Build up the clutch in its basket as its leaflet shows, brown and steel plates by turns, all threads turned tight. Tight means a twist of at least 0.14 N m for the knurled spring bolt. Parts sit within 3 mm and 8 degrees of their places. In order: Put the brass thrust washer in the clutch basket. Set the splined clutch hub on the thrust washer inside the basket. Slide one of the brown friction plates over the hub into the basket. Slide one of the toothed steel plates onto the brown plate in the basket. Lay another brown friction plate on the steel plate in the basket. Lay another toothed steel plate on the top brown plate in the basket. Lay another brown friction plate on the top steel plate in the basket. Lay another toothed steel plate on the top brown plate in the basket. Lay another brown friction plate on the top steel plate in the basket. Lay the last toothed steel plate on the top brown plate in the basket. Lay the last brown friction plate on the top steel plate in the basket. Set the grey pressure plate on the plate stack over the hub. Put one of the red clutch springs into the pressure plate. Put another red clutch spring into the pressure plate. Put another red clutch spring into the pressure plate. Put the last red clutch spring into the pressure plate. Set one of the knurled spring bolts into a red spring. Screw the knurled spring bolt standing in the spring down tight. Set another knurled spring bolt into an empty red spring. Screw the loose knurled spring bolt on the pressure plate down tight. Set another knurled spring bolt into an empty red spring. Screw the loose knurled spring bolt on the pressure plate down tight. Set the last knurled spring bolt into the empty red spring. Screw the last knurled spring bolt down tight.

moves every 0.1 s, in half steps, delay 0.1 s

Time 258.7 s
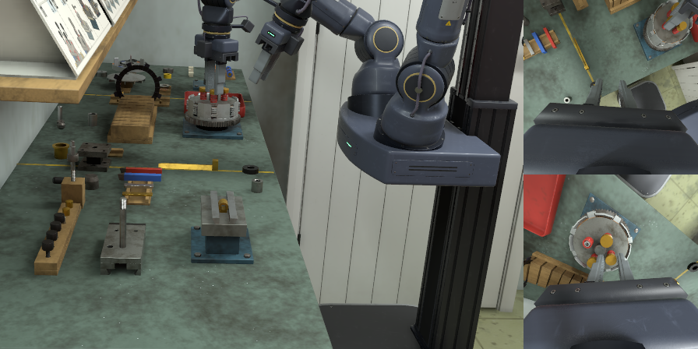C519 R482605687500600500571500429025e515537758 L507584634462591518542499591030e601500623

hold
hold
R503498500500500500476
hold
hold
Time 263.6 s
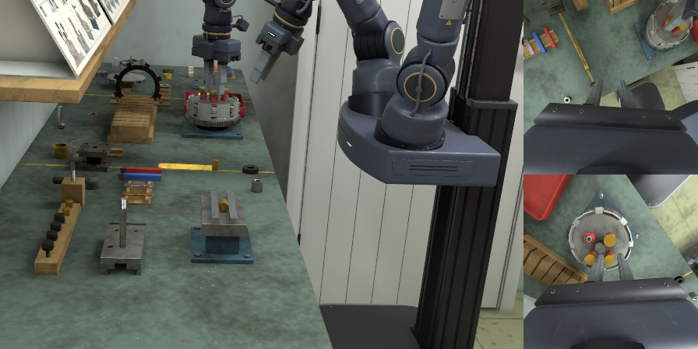C519 R482605687501600500585499448024e542514725 L507584634462591518542499591030e601500623

R502498503498418501500
R503498500500440500500
R501500502500464500500
R501500502500484500500
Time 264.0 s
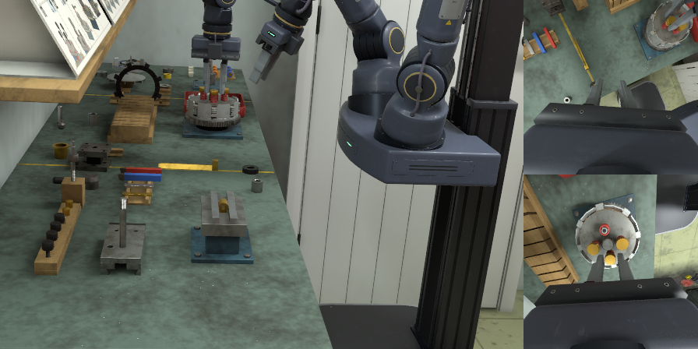C519 R482605687500600500600500499024e539514730 L507584634462591518542499591030e601500623

hold
hold
R501498502500502500476
hold
hold
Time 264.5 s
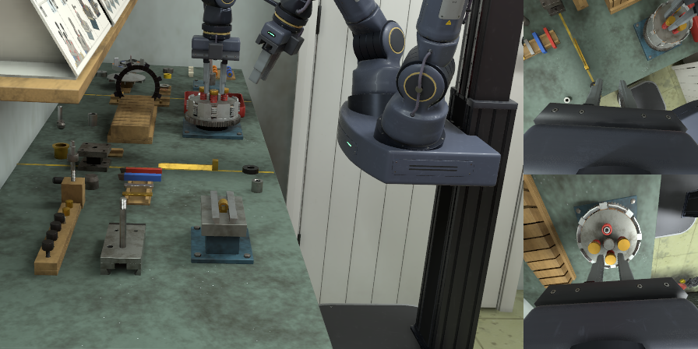C519 R482605687500600500600500502024e539514730 L507584634462591518542499591030e601500623

hold
R502498503500504500500
R502498503500522500500
R502498503500542500500
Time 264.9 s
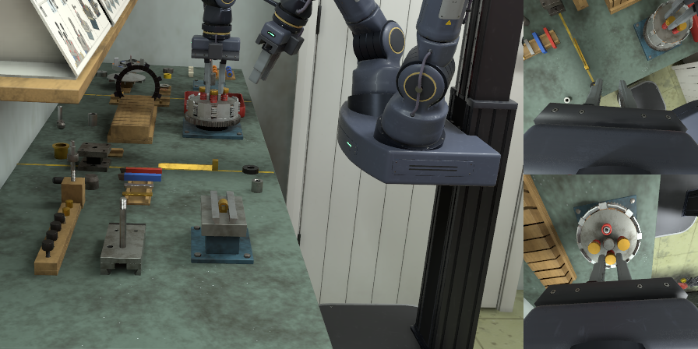C519 R482605687500600500600500499019e539514730 L507584634462591518542499591030e601500623

R502498503500550500500
R502498503500554500500
R501498502500552500500
R501498502500552500500
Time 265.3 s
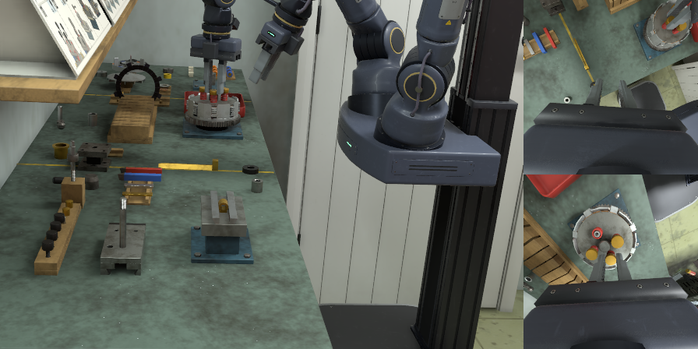C519 R482605687500600500593500463020e541514728 L507584634462591518542499591030e601500623

R501498502500552500500
R501498502500552500500
R501498502500542500500
R502498503500528500500e513502477
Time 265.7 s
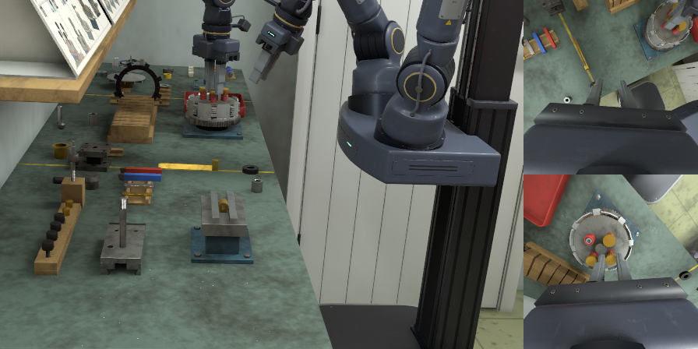C519 R482605687500600500576500435020e543513724 L507584634462591518542499591030e601500623

R502498503500514500500
hold
R501498502500502500500
hold
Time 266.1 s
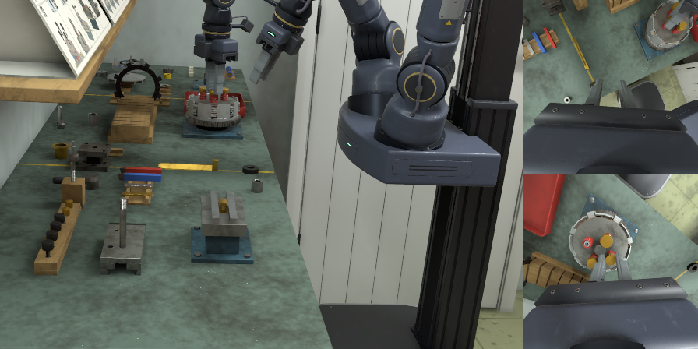C519 R482605687501600500566500425020e544514722 L507584634462591518542499591030e601500623

R501498502500500500510
R501498502500500500506
hold
hold
R502496503
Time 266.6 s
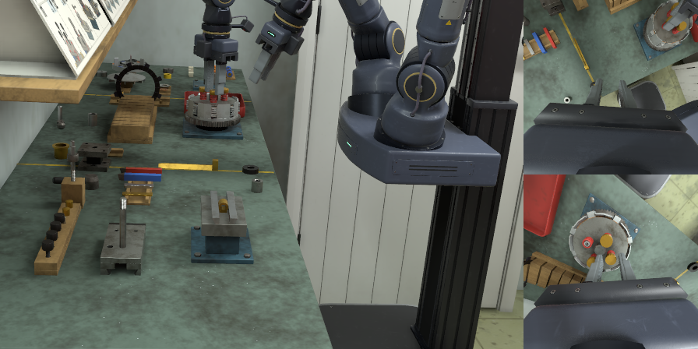C519 R482605687501600500566500425029e544514721 L507584634462591518542499591030e601500623

R502478506501496502500e510494497
R500460513502490503500e519490495
R493462533508466504500e515488509
R487472557515442506500
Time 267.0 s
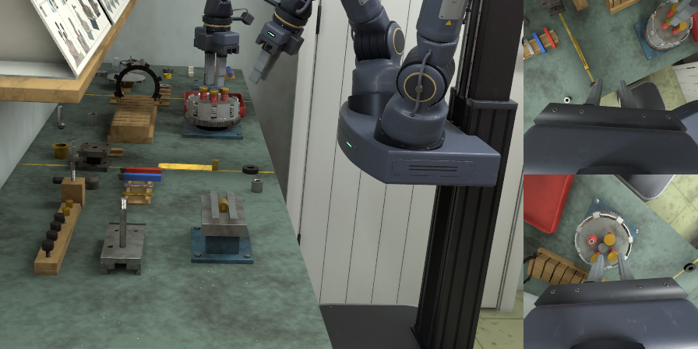C519 R482600689499600502571502430026e547512721 L507584634462591518542499591030e601500623

R478484572519430508500
R469490573517428509500
R461494572519428508500
R450498576519426508500
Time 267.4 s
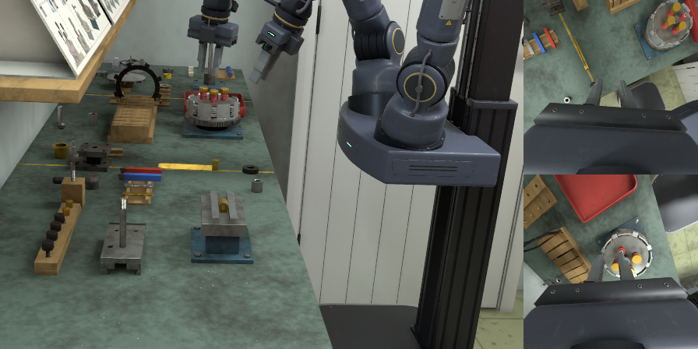C519 R476597704489599512596513475026e548509727 L507584634462591518542499591030e601500623

R443502573519426508500
R438504576519424508500
R437506571519426508500
R434506571517428509500
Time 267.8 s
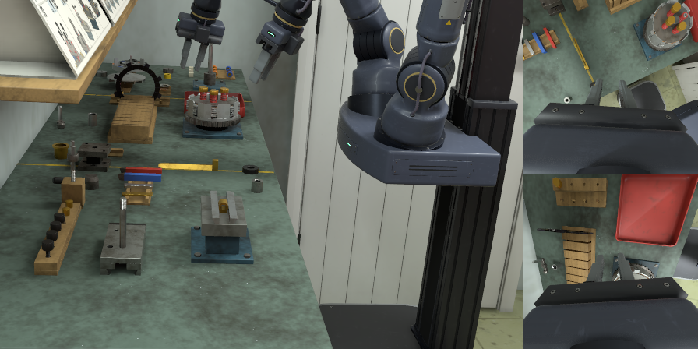C519 R463598719476596517593518532026e544509735 L507584634462591518542499591030e601500623

R429508572519426511500
R427512571519426511500
R425518570519428508500
R423524567519430508500
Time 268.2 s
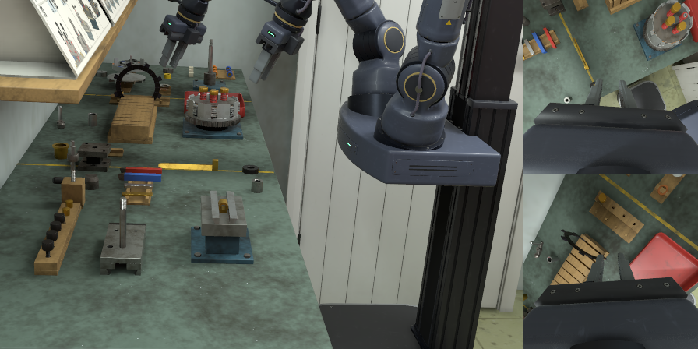C519 R447600734461591512561516578026e538511746 L507584634462591518542499591030e601500623

R422534562517434509500
R421540558515438509500
R420546551513444507500
R426548542512452506500
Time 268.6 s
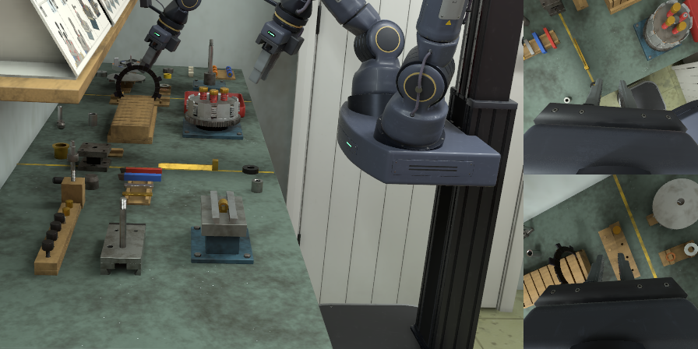C519 R429608748452588502517507598026e528521760 L507584634462591518542500591030e601500623

R442540533509462505500
R460528524505474503500
R482512509504488502500
hold
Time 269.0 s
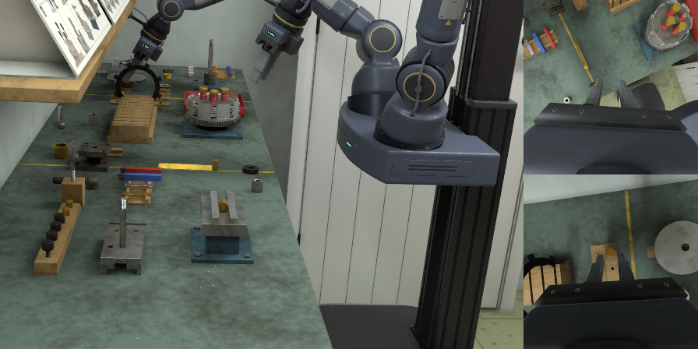C519 R417616754450587495492501600026e519534769 L507584634462591518542500591030e601500623

hold
hold
hold
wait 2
R503498498
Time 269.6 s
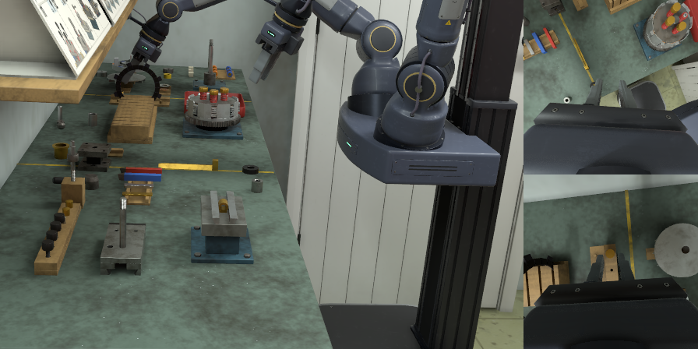C519 R417616754450587496492500600026e518535769 L507584634462591518542500591030e601500623

hold
hold
hold
R494508499498498501505
R489520499
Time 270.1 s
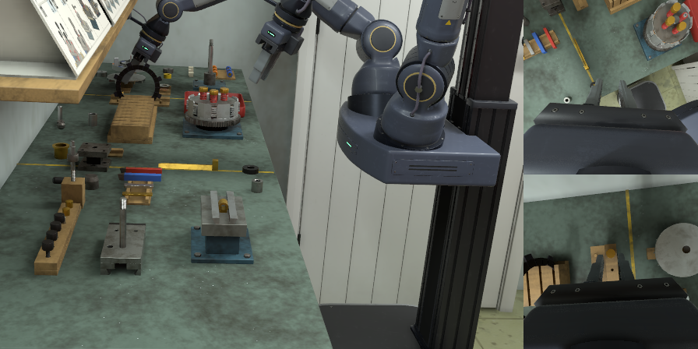C519 R417616754450587496492500600026e518535768 L507584634462591518542500591030e601500623

R486528498
R486528498
R487524500
R490518500
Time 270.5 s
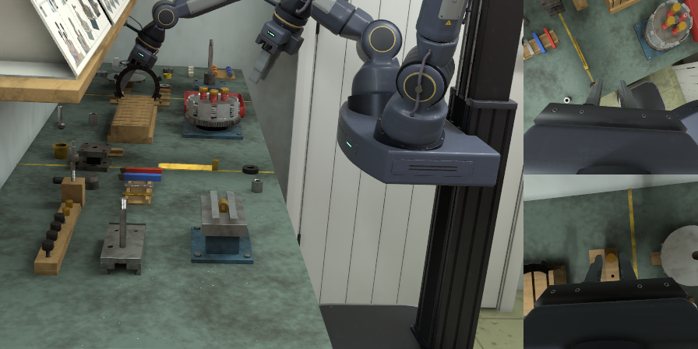C519 R414622753450587495491501600031e515540768 L507584634462591518542500591030e601500623

R496510498
hold
hold
hold
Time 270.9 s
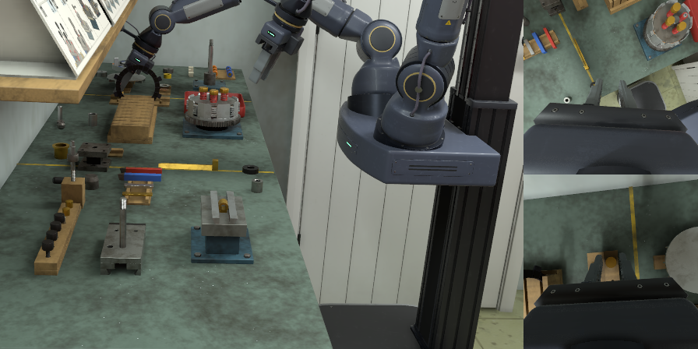C519 R413625753450586495491501600031e513543767 L507584634462591518542500591030e601500623

R501498502500500500470
hold
hold
hold
hold
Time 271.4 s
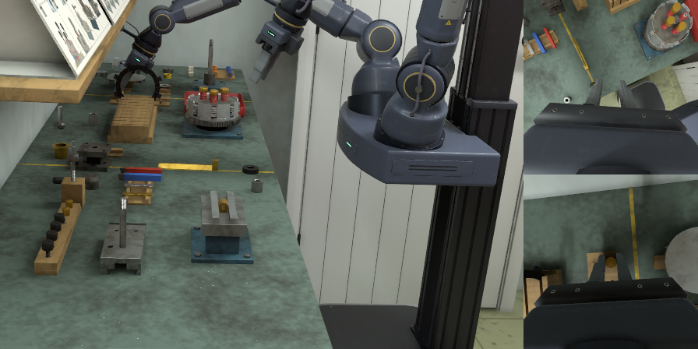C519 R412625753450586495491501600020e513543767 L507584634462591518542500591030e601500623

hold
R502490499
R502476499
R513460494500496500500
R533448487500492500500
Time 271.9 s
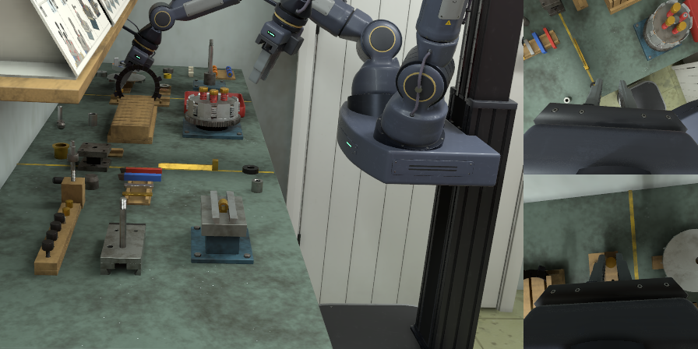C519 R413622753450586495491501600020e514542767 L507584634462591518542500591030e601500623

R552436479500488500500
R566432470500486500500
R575432463500484500500
R577438456502480499500
